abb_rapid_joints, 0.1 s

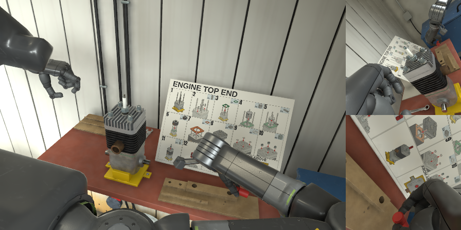R joints 103 72 -102 128 43 -85 52, 454 -374 77, -5 -47 -88, 100 -2 -5, 7, tips 15 30 124, 16 60 125, 6 45 63, -10 43 56, -22 41 51. L joints 117 66 -92 108 134 -50 -38, 468 162 262, 11 -36 -93, -29 88 -37, 17, tips 17 -24 106, 17 -69 108, 6 -44 74, -10 -40 66, -21 -39 59. Torso joints 186. Base. Camera -108 -326 633, 82 23 -52, 30 -95 5
T_ROB_R: MoveAbsJ [103.4,72.3,-102.4,127.9,42.7,-85.1,51.7], vmax, fine, tool0;
T_ROB_R: g_MoveTo 7.3;
T_ROB_R: Set_thumb [15.3,30.3,123.8];
T_ROB_R: Set_index [16.2,60.3,125.2];
T_ROB_R: Set_middle [6.3,44.9,62.5];
T_ROB_R: Set_ring [-10.2,43.1,55.9];
T_ROB_R: Set_little [-21.8,41.5,51.2];
T_ROB_L: MoveAbsJ [117.0,66.4,-92.3,108.4,133.8,-50.4,-37.7], vmax, fine, tool0;
T_ROB_L: g_MoveTo 17.4;
T_ROB_L: Set_thumb [16.9,-24.2,106.2];
T_ROB_L: Set_index [17.2,-69.5,107.8];
T_ROB_L: Set_middle [5.8,-43.7,73.8];
T_ROB_L: Set_ring [-9.5,-40.1,65.8];
T_ROB_L: Set_little [-20.9,-38.7,59.4];
Set_torso [185.7];
Set_base [0.0,0.0,0.0];

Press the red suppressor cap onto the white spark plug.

T_ROB_R: MoveAbsJ [106.6,70.7,-97.1,126.8,55.6,-83.5,48.3], vmax, fine, tool0;
T_ROB_R: g_MoveTo 0.0;
T_ROB_R: Set_thumb [17.2,46.8,118.9];
T_ROB_R: Set_index [18.5,44.4,119.5];
T_ROB_R: Set_middle [6.3,44.9,62.4];
T_ROB_R: Set_ring [-10.5,42.6,56.1];
T_ROB_R: Set_little [-21.3,41.4,51.2];
T_ROB_L: Set_thumb [16.9,-24.0,106.2];
T_ROB_L: Set_index [17.1,-69.2,107.0];
T_ROB_L: Set_middle [5.8,-43.7,73.9];
T_ROB_L: Set_little [-20.8,-38.8,58.6];
Set_base [0.0,0.2,0.0];
